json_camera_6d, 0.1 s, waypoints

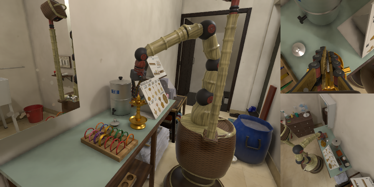R -37 4 970, -16 83 53, 89 -11 45, 4. Base. Camera 501, 2 -96 -29
{"arm": {"position": [-0.037, 0.004, 0.970], "rotation": [-0.433, -0.546, 0.717, 0.887, -0.113, 0.449], "gripper": 0.004}, "base": [0.000, 0.000, 0.000]}

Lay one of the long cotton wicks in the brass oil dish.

{"arm": {"position": [-0.033, 0.018, 0.966], "rotation": [-0.433, -0.546, 0.717, 0.887, -0.114, 0.448], "gripper": 0.000}, "base": [0.000, -0.001, 0.000]}
